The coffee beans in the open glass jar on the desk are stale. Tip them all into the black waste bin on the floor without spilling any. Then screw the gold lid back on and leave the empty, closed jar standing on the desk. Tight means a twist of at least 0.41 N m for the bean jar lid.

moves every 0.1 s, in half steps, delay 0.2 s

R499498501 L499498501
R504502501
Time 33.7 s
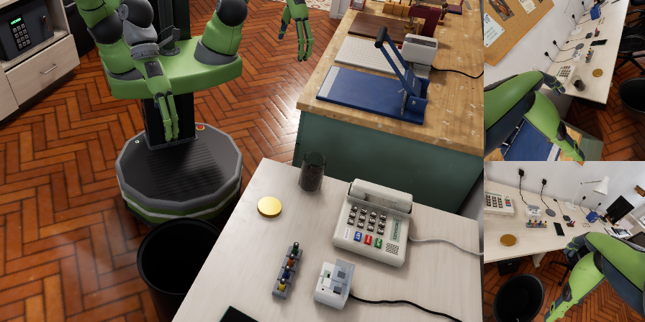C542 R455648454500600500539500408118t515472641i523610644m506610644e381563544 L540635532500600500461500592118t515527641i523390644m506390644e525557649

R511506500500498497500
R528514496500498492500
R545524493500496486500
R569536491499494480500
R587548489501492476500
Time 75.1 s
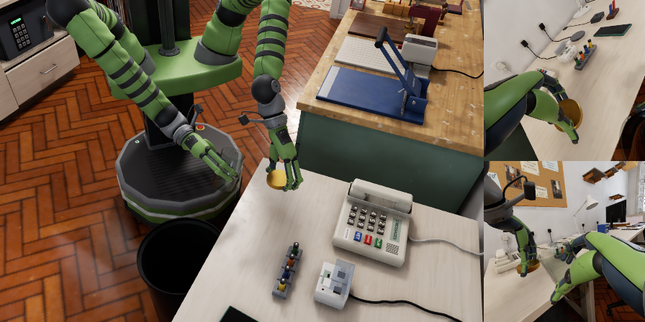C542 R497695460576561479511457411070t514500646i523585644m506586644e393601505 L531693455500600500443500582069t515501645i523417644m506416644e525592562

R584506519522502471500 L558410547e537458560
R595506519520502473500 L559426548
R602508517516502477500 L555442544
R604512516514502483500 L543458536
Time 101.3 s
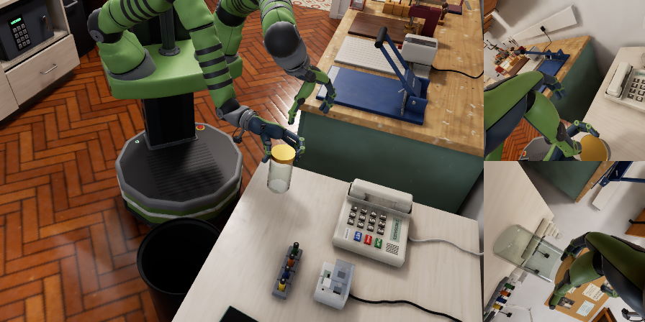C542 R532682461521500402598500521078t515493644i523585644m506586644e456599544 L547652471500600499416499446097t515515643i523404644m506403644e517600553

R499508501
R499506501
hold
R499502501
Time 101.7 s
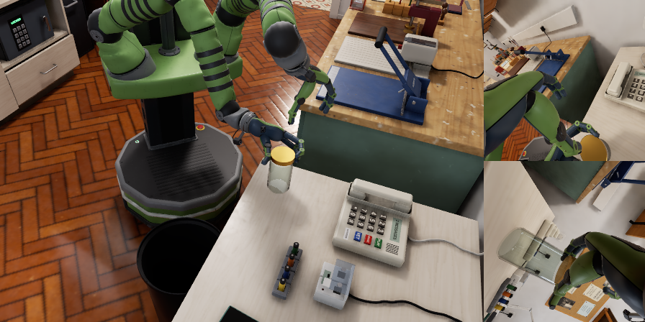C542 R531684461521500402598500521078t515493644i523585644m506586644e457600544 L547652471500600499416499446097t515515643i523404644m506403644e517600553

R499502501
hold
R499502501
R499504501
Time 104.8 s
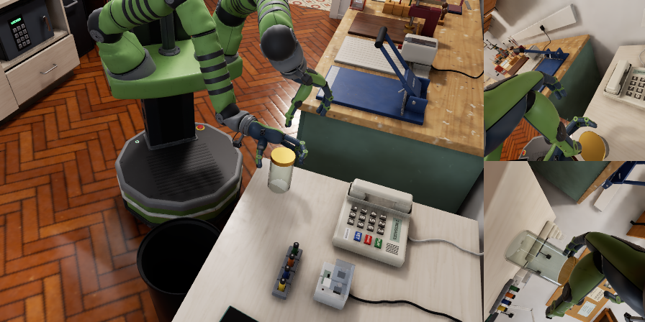C542 R531687461521500402598500521107t515480643i523602643m506603644e458602543 L545654469500600499416499446097t515515643i523404644m506403644e515602552

R497542503 L450566477
R497534503 L459564483
R497524503 L467556488
R499512501 L479544493
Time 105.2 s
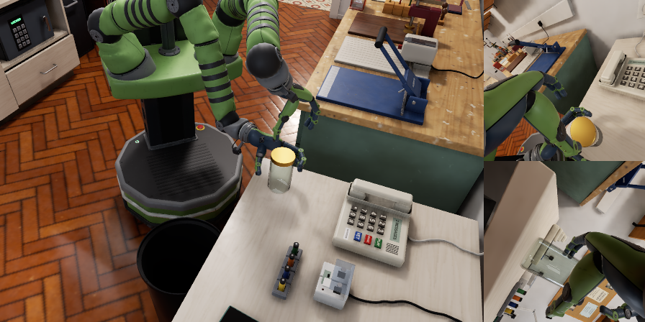C542 R531695461521500402598500521107t515480643i523602643m506603644e461608542 L537664465500600500416500446097t515515643i523404644m506403644e511607548

L484530496
hold
L496506502
L499500501
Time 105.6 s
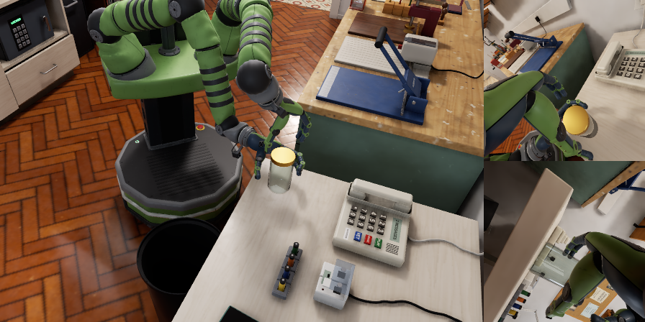C542 R531698461521500402598500521107t515480643i523602643m506603644e462611541 L533672463500600499416500446097t515515643i523404644m506403644e509611546

hold
hold
hold
Rt500504500i500494500m500496500 L499502501
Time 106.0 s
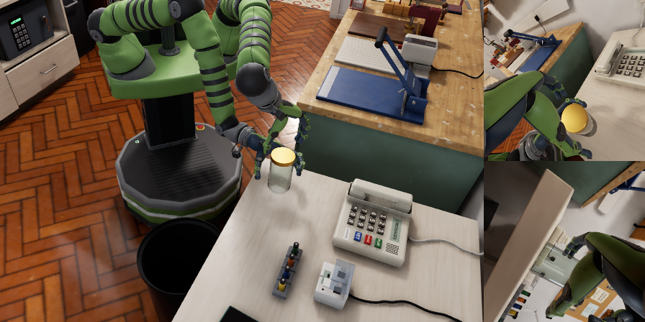C542 R531698461521500402598500521107t515480643i523602643m506603644e462611541 L532673463500600499416499446097t515515643i523404644m506403644e509611546

Rm500495500 L499506501
Rt500504500i500494500m500495500 L499514501
Rt499502502i500494500m500495500 L500520503
Rt500504499i500494500m500495500 L500528503
Rt500502501i500494500m500495500 L500532503
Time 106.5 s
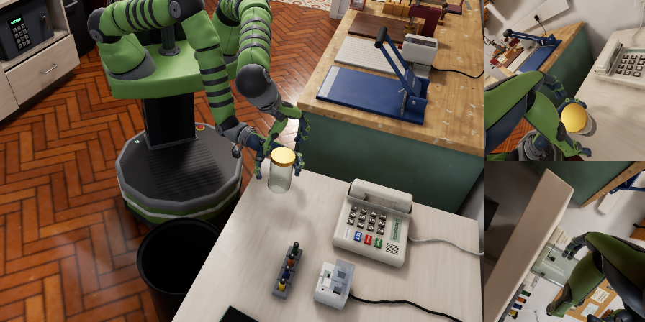C542 R531698461521500402598500521098t516484643i523596643m506598644e462611541 L532674463500600499416499446097t515515643i523404644m506403644e509612546

Rt500503499i500494500m500495500 L499534501
Rt500503499i500495500m500495500 L499530501
Rt500506498i500495500m500495500 L499522501
Rt500506499i500501500m500495500 L499514501
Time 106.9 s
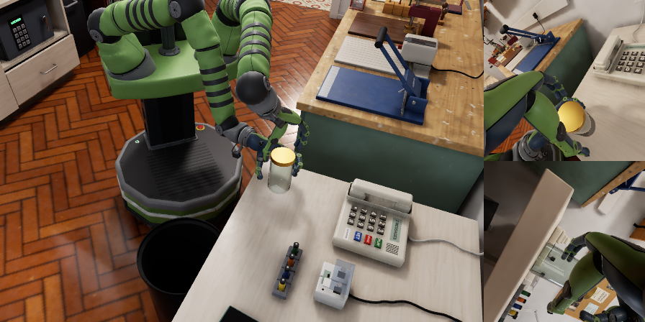C542 R531698461521500402598500521090t515485645i523588643m506592644e462611541 L533679463500600499416499446097t515515643i523404644m506403644e510613545

Rt500505500i500502500m500495500
Rt500501500m500495500
R501498501t500504501i500496500m500498499 L499500501
Rt500515504i499488500m500494499
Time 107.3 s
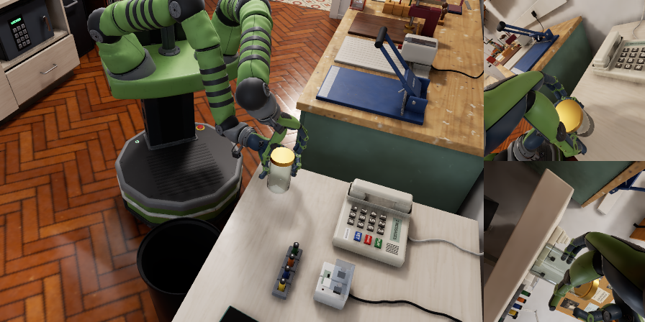C542 R531698461521500402598500521080t515492643i523587643m506586644e462611541 L533682463500600499416500446097t515515643i523404644m506403644e510614545

Rt500527505i499481498m500491498
R499498501t501529505i498481497m500489498
Rt501528504i498479496m500486497
Ri498478496
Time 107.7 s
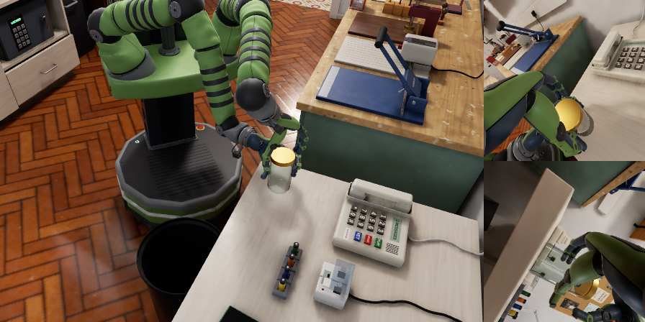C542 R531698461521500402598500521074t515496645i523585644m506585644e462611541 L533683463500600499416500446097t515515643i523404644m506403644e510614545

R499498501 Lt500498503i500504500m500505500
Lt500494500
Li500504500m500505500
Li500505500m500505500
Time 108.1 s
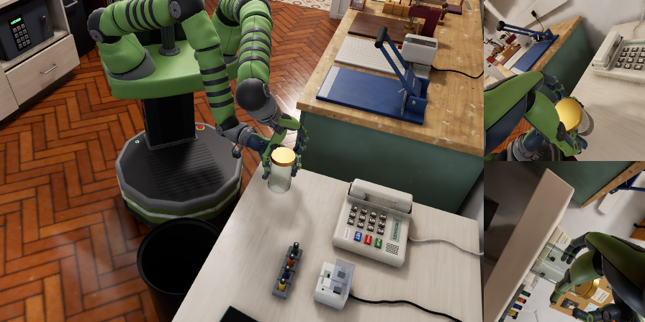C542 R531698461521500402598500521071t515499646i523585644m506585644e462611541 L533683463500600499416500446096t515515644i523405644m506404644e510614545

Lt500500499m500505500
Li500505500m500505500
Lt500496499i500505500m500505500
Lt500496500i500505500m500505500
